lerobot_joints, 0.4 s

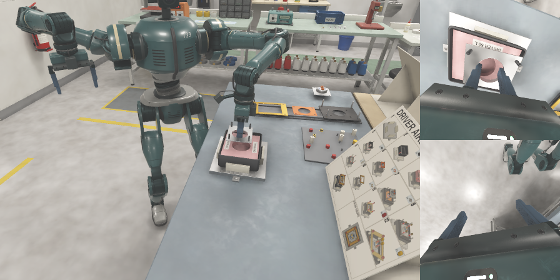R joints 40 115 -20 132 -60 94 -161, 250 -379 235, 0 0 -100, -18 98 0, 110. L joints 100 30 -105 84 -80 80 -66, 523 135 100, 1 -3 -100, -87 48 -2, 36. Torso joints 381. Base. Camera 1239 -237 604, -78 28 -56, 33 94 1
{"right_j1.pos": 40.5, "right_j2.pos": 115.2, "right_j3.pos": -20.0, "right_j4.pos": 131.9, "right_j5.pos": -60.4, "right_j6.pos": 93.8, "right_j7.pos": -160.7, "right_grip.pos": 100, "left_j1.pos": 100.0, "left_j2.pos": 29.7, "left_j3.pos": -104.6, "left_j4.pos": 84.4, "left_j5.pos": -79.8, "left_j6.pos": 79.6, "left_j7.pos": -66.2, "left_grip.pos": 33, "t1.pos": 381.1, "forward.pos": 0.0, "left.pos": 0.0, "turn_left.pos": 0.0}

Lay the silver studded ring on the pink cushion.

{"right_j1.pos": 40.6, "right_j2.pos": 115.3, "right_j3.pos": -20.1, "right_j4.pos": 131.9, "right_j5.pos": -60.4, "right_j6.pos": 93.8, "right_j7.pos": -160.8, "right_grip.pos": 100, "left_j1.pos": 100.1, "left_j2.pos": 29.7, "left_j3.pos": -104.6, "left_j4.pos": 84.5, "left_j5.pos": -79.8, "left_j6.pos": 79.7, "left_j7.pos": -66.2, "left_grip.pos": 36, "t1.pos": 381.2, "forward.pos": 8.9, "left.pos": 12.2, "turn_left.pos": -1.3}
